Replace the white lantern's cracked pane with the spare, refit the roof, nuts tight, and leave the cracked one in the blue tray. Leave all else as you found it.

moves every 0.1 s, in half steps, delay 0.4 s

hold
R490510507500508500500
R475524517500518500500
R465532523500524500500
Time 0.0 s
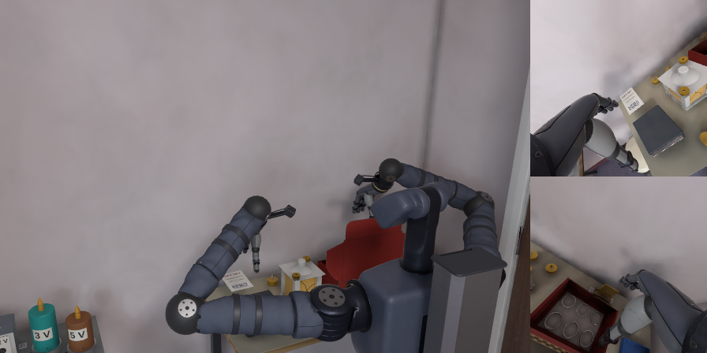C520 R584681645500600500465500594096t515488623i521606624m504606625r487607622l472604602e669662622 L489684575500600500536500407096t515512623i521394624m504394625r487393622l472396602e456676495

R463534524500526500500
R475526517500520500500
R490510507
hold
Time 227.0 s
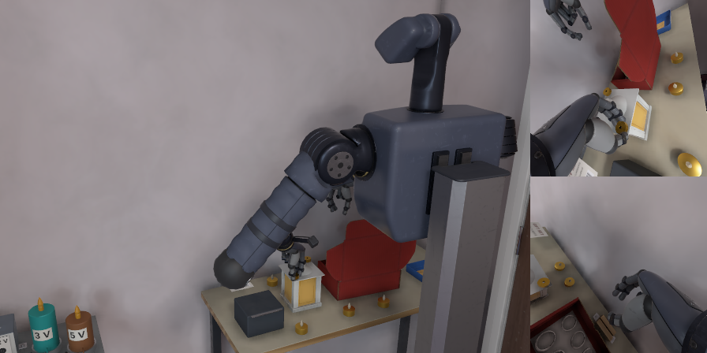C520 R564679654500600500428500570030t515525625i524569626m506569625r490540566l479539560e661611631 L524710599499600500440499420015t516469624i524438625m505438625r490459559l479459553e479649509

L500498500499594498500t499482494r500499499
L502498499499554498500
L502498499
Lt496482494
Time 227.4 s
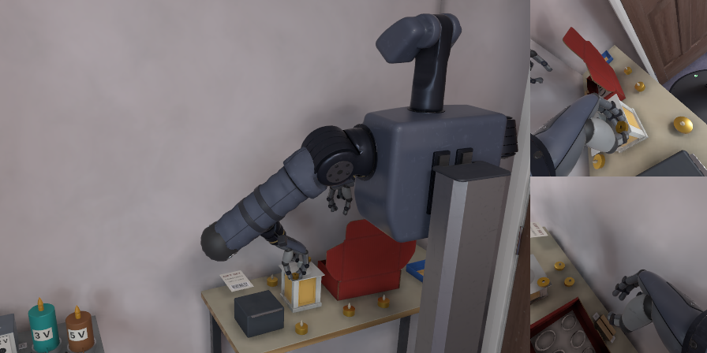C520 R565679654500600500428500570030t515525625i524569626m506569625r490540566l479539560e661611631 L524710599499600500402499481015t517468624i524437625m506438625r490458557l478459551e475643526

hold
hold
L502500499500536500500
L501500497500564500500t496480492i499511496m500510496
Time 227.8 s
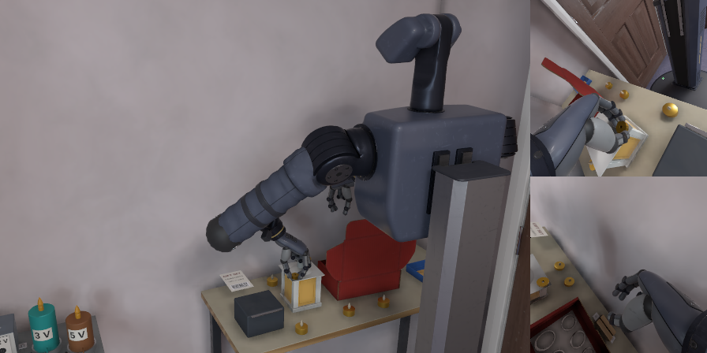C520 R565679655500600500428500570030t515525625i524569626m506569625r490540566l479539560e661611631 L524710599500600500400500504016t518468624i523437625m506438625r490457556l478458551e476643532

L502500499499548498500t496479492
L502500499498518501500t495479492
Lt495478492i498511497
L501500497500502500500t495477492m500510496
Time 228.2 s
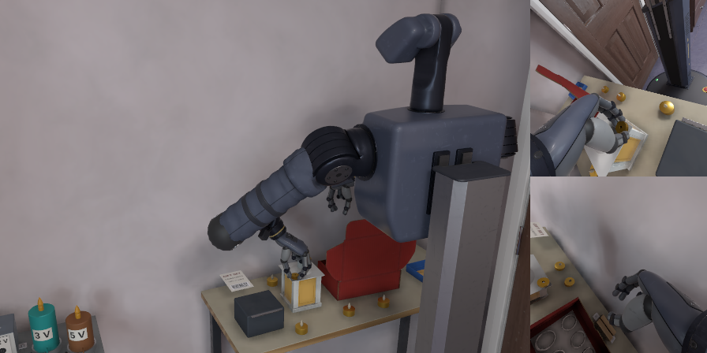C520 R565679654500600500428500570030t515525625i524569626m506569625r490540566l479539560e661610631 L524710599500600500404500527015t518468624i523438625m506438625r490457556l478458551e478643538

Lt495477491
L500500500t494478492
L500500500500504500500t494480493i499509497m501509496
L500500500500522500500t493481493
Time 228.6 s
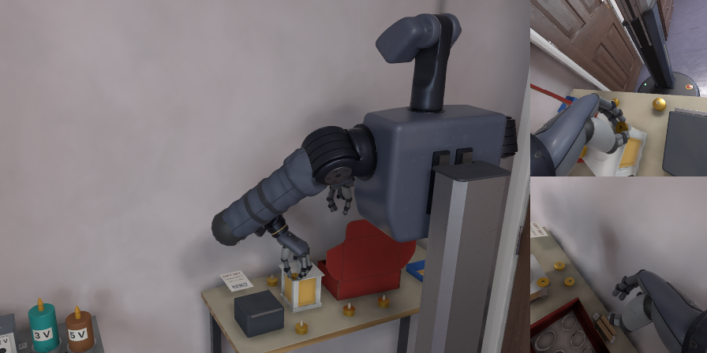C520 R565679654500600500428500570030t515525625i524569626m506569625r490540566l479539560e661610631 L524710599500600500406500535015t518469624i524438625m505439625r490457556l478458551e479643540

L500500500500540500500m501508496
L500500500500532500500t493482494i499508497m500508497
hold
hold
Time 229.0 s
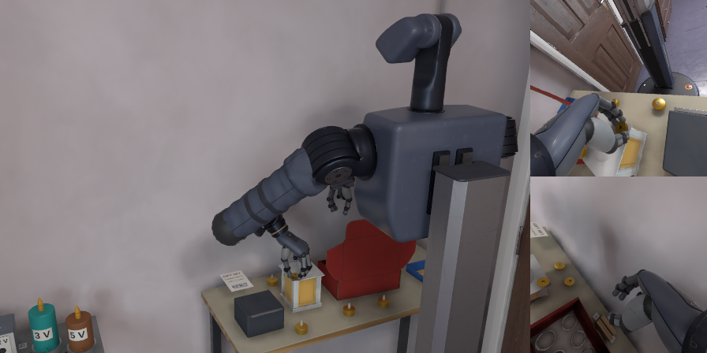C520 R565679654500600500428500570030t515525625i524569626m506569625r490540566l479539560e661611631 L524710599500600500409500541015t517469624i524438625m506438625r490457556l478458551e479643541

hold
L502500499500524500500
L502500499500544500500
L501500502498534501500
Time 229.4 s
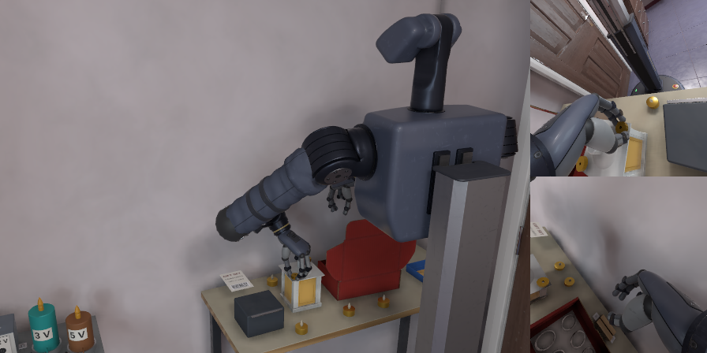C520 R565679655500600500428500570030t515525625i524569626m506569625r490540566l479539560e661611631 L524710599500600500415500553016t517469624i524438625m506438625r490457556l478458551e481642544

L501500502498514501500
Lt491482494
hold
L503500501500504500500
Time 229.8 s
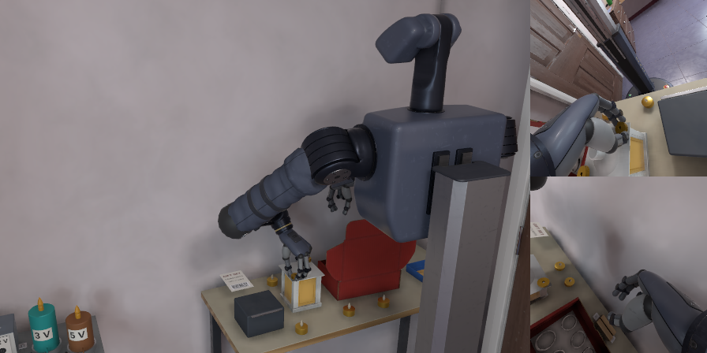C520 R565679655500600500428500570030t515525625i524569626m506569625r490540566l478539560e661610631 L524710599500600500428500569016t517469624i524438625m506438625r490457556l478458551e483642549

L503500501500522500500
L503500501500538500500
L503500501500530500500t491484494i498507498m500507497
hold
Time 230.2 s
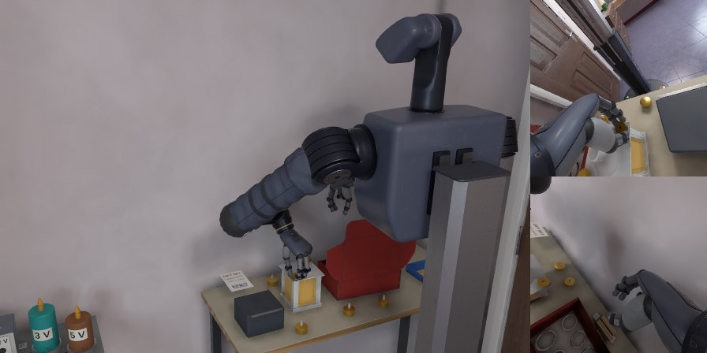C520 R564679654500600500428500570030t515525625i524569626m506569625r490540566l479539560e661610631 L524710599500600499429500570016t517469625i524438625m506438625r490457556l478458551e483642550

hold
hold
L502500499500498500500t495492498i500504499m500503499
L502500499500490500500t500500501i501500500m500501500
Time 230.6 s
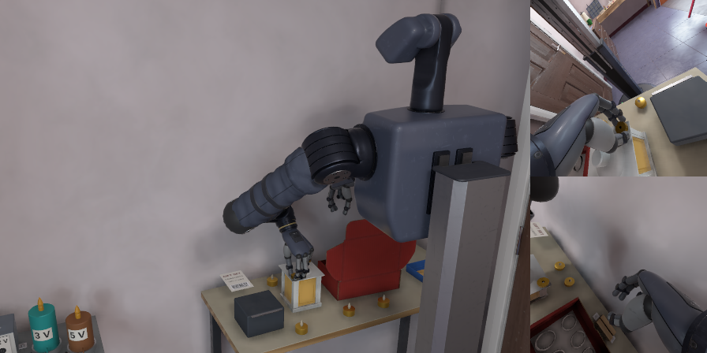C520 R565679655500600500428500570030t515525625i524569626m506569625r490540566l479539560e661611631 L524710599500600500443500582016t518469625i523437625m506438625r490457556l478458551e485641553

L502496499500462500500t500502500i500498500m500498500
L500492500500432500500t499502500i500497500m500497500
L499492498502418499500t498503499i499496500m500496500e465504437
L499496498502416499500t499503499
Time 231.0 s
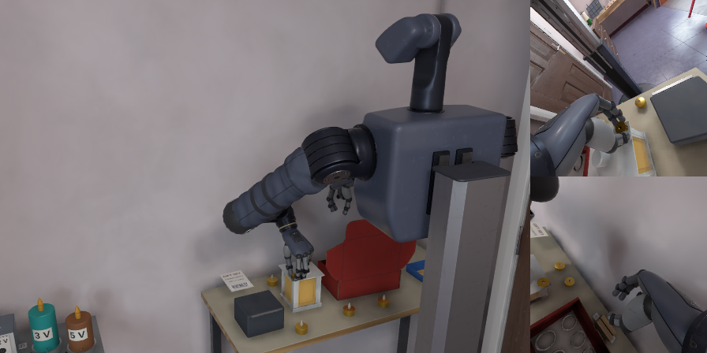C520 R565679654500600500428500570030t515525625i524569626m506569625r490540566l479539560e661610631 L524710599500600500440500580017t519470625i524437625m506438625r490457556l478458551e485641552

L499504498500416500500m500497500r500501502l500501501
L499508498500422500500t499501500i500499500
L500506500502450499500t498500500r500502506l501502505
Li501500500r500501504l501501504
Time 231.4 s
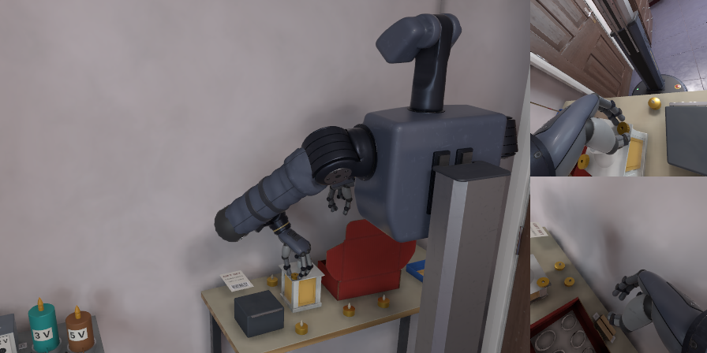C520 R565679654500600500428500570030t515525625i524569626m506569625r490540566l479539560e661611631 L524709599500600500407500536025t518473625i523433625m506434625r490457556l478458551e478642540

hold
Lt499500500r500500502l500500502
hold
L499500498r500500502l500500502
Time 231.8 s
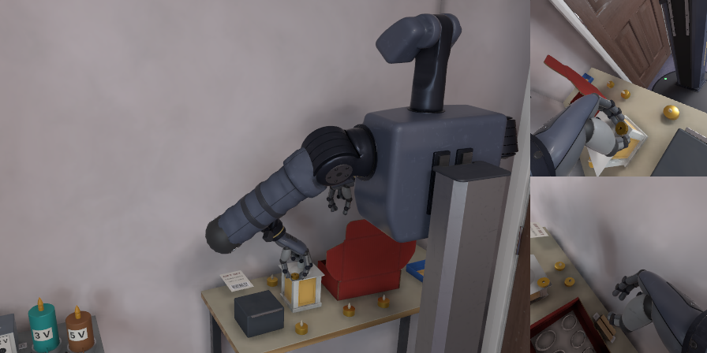C520 R565679654500600500428500570030t515525625i524569626m506569625r490540566l479539560e661610631 L524710599500600500400500499027t516474624i523432625m506432625r490459561l479461555e476644530

L498500497r500500502
L496502498r500500502l500500502
Lr500500502
Ll501500501
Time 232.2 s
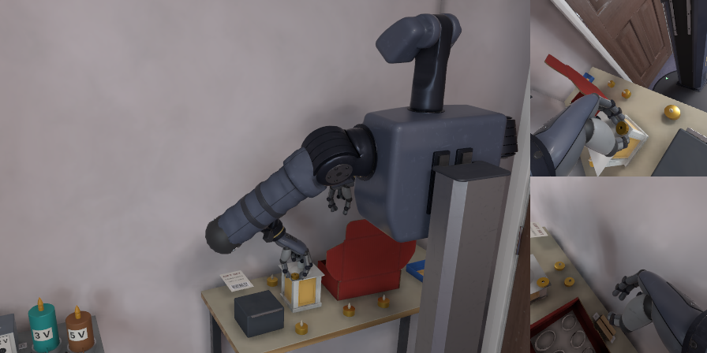C520 R565679655500600500428500570030t515525625i524569626m506569625r490540566l479539560e661611631 L524710599500600500400500499027t515475624i524432625m506432625r490459563l478461557e476644530

hold
hold
Lt500495500i500504500m500505500
L503498501
Lt500495500i500505500m500505500
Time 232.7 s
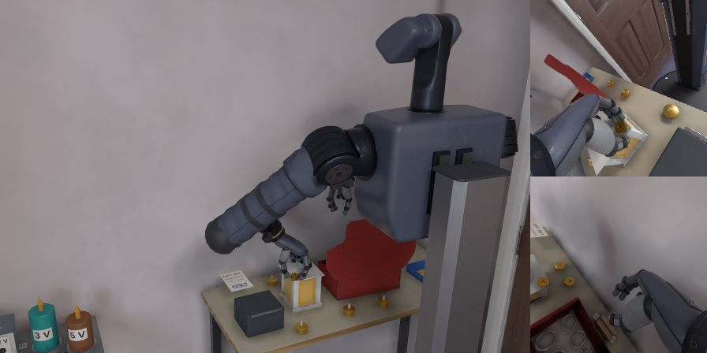C520 R565679654500600500428500570030t515525625i524569626m506569625r490540566l479539560e661611631 L523710599500600500400500499027t515475624i524432625m506432625r490459566l479461559e476644530

L501500502500506500500t500498500i500502500m500501500
L500500500500536500500t501491497i499503499m500504498r500500499l500500499
L500500500498560501500t501481494i498507497m500509496r500500497l500500497
L501500502498544501500t502475491i498511496m500512495
L500498500500516500500t500477491i498512496r500500497l501500497
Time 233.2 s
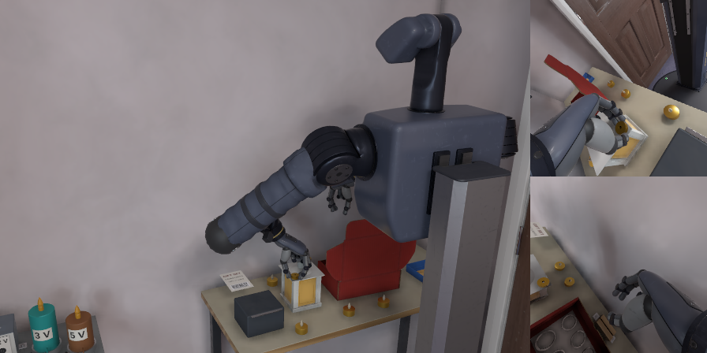C520 R565679654500600500428500570030t515525625i524569626m506569625r490540566l478539560e661611631 L524710599500600500400500500020t515471625i524437625m506436626r490459566l479461559e476644530

Lt499480493m500509497r500500497
L501498497500500500500t498485495i499509497m500507497l501499498
L502500499500504500500t498481493i499511497m499509496r500500497l500500498
L500500500500524500500t498478491i499512496m499510495l500500498
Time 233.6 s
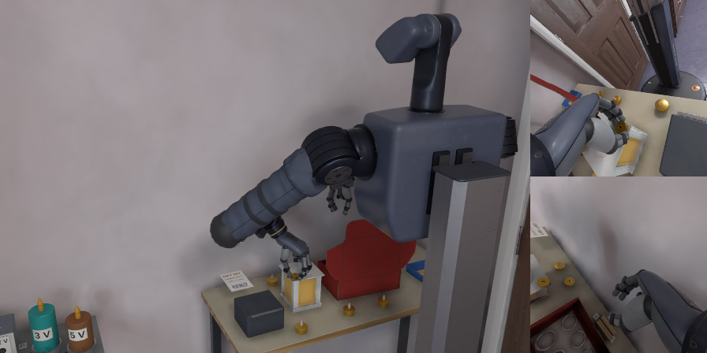C520 R565679655500600500428500570030t515525625i524569626m506569625r490540566l479539560e661611631 L524710599500600500404500529016t518468624i524436625m506438625r490460563l479461557e478643538

L500498500500542500500t498477491i498513496r500499497l500500498
L502498499498532501500i498512496l500499498
Lm501510496r500499498
L501498497
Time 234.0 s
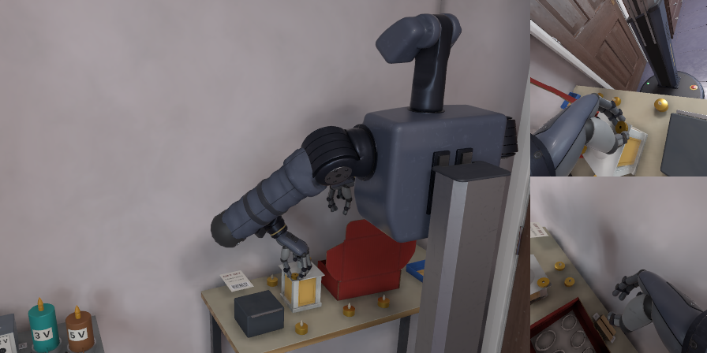C520 R564679654500600500428500570030t515525625i524569626m506569625r490540566l479539560e661610631 L524710599500600500405500533016t517468624i524437625m506438625r490460560l479460554e479643540

Lt495478492r499499499l500499499
L501498497500504500500
L501498497500524500500
L502498499500540500500t494479492m500509496r500499499
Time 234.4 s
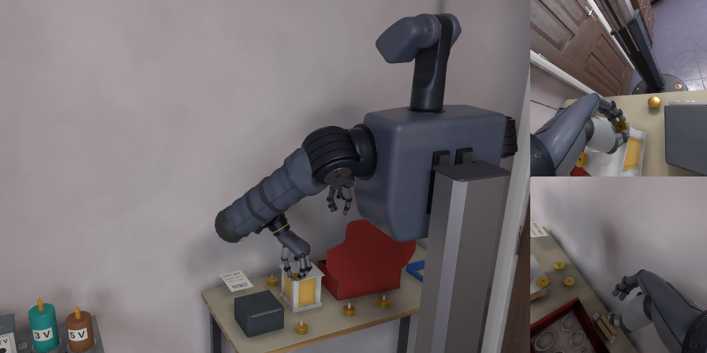C520 R565679655500600500428500570030t515525625i524569626m506569625r490540566l479539560e661611631 L524710599500600500413500549014t519467624i524437625m505439624r490459557l479459552e480643543

L500498500500532500500
Lt493480492i498511496m500507497
hold
Lt492481492m501506497
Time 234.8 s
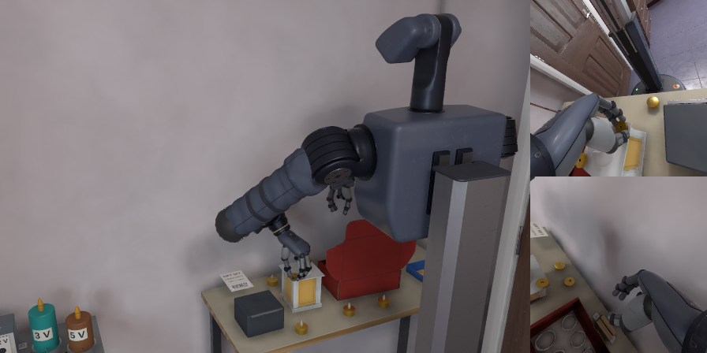C520 R564679655500600500428500570030t515525625i524569626m506569625r490540566l479539560e661611631 L524710599500600500419500558014t519468624i524437625m506440625r490458557l478458551e482642547

Lt494486495i498509498m501505498
Lt498495498i499503499m500502499
Lt500501500i500499500m500499500
L501500497t500502500i500498500m500498500
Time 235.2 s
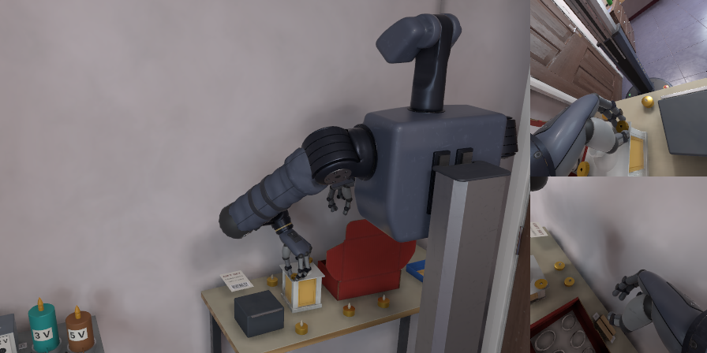C520 R565679655500600500428500570030t515525625i524569626m506569625r490540566l479539560e661611631 L524710599500600500425500566014t519467624i524437625m505440624r490457556l478458551e482642548

L501496497t499503500i500497500m500496500
L499478498t499503500i500496500m500496500
L499454498t497513500i500489500m500486500r500500503l500502504
L500438493500494500500t497519500i500482500m500480500r500501504l500501503e472478490
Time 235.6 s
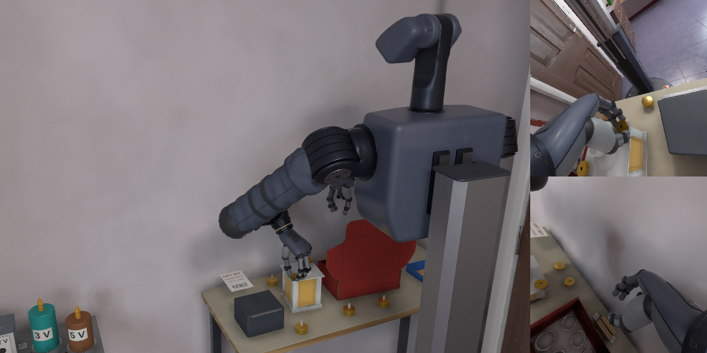C520 R565679655500600500428500570030t515525625i524569626m506569625r490540566l479539560e661610631 L524710599500600500425500566017t520469624i524435625m505439625r490457556l478458551e482642548

L500432478500486500500t497516500i500486500m501483500r500502507l501502506
L496438447500468500500i499493500r500501504l501501504
L492448416499448498500r500499503l500500503
L488456402499440498500r500500502l500500502
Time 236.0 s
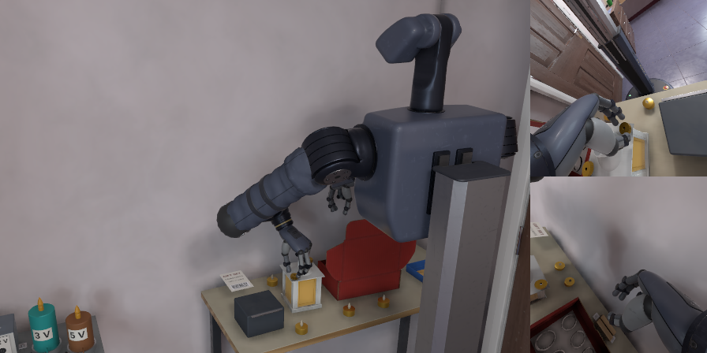C520 R565679654500600500428500570030t515525625i524569626m506569625r490540566l479539560e661611631 L524704599500600500425500566036t518478624i524426625m505428625r490458558l478460553e479639547

L490462406500442500500r500500502
L493470425500454500500
L497480449499468498500r500501501l501500501
L499490477499482498500r500501501
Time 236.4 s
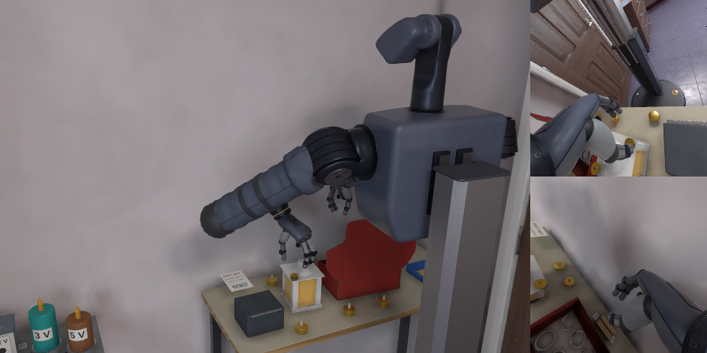C520 R565679655500600500428500570030t515525625i524569626m506569625r490540566l479539560e661611631 L522691586500600500409500541060t516491624i524416625m506416625r490458563l478461558e467634526

hold
hold
hold
hold
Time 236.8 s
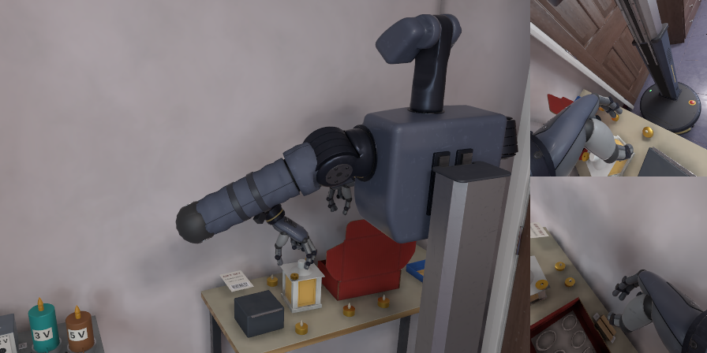C520 R565678654500600500428500570030t515525625i524569626m506569625r490540566l479539560e661611631 L521685571499600500401499512060t515491624i523416625m506416625r490459565l479461559e461625509

hold
L502500499
hold
hold
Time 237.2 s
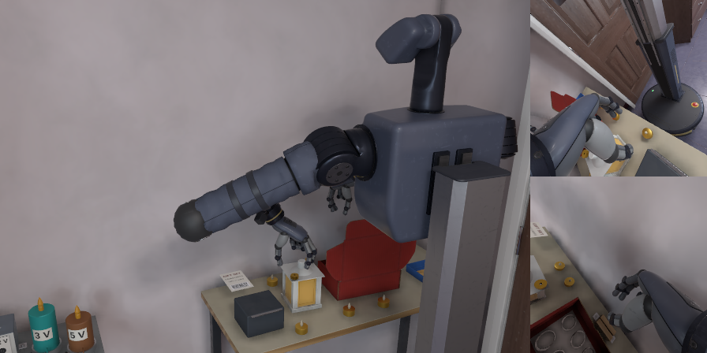C520 R565679655500600500428500570030t515525625i524569626m506569625r490540566l479539560e661611631 L521685572500600500401500511060t515491624i523416625m506416625r490460566l479461560e461625509

hold
hold
hold
hold
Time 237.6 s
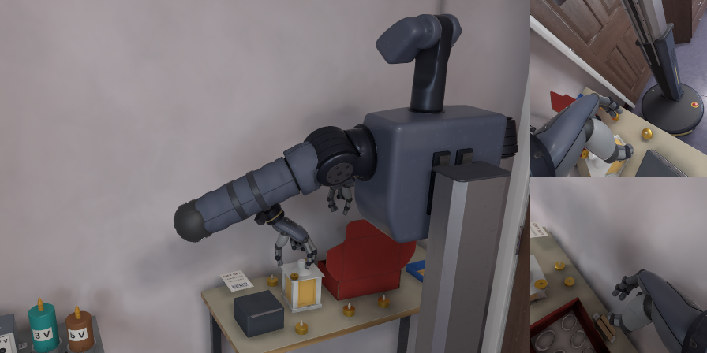C520 R565679654500600500428500570030t515525625i524569626m506569625r490540566l478539560e661611631 L521685571500600500401500511060t515491624i523416625m506416625r490460566l479461560e461625509

hold
hold
hold
hold
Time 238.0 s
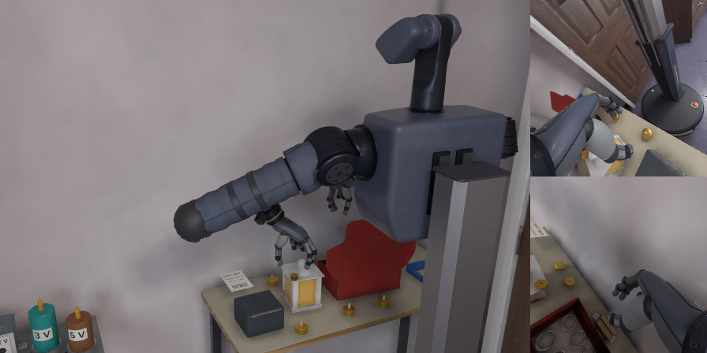C520 R565679654500600500428500570030t515525625i524569626m506569625r490540566l479539560e661611631 L521685571500600500401500511060t515491624i523416625m506416625r490460566l479461560e461625509

hold
hold
hold
hold
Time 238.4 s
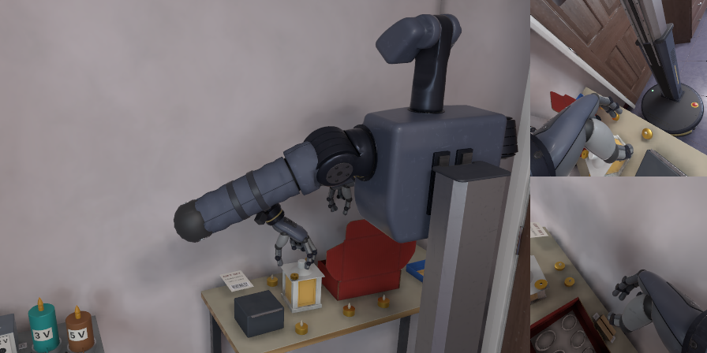C520 R565679654500600500428500570030t515525625i524569626m506569625r490540566l479539560e661611631 L521685571500600500401500511060t515491624i523416625m506416625r490460566l479461560e461625509

done
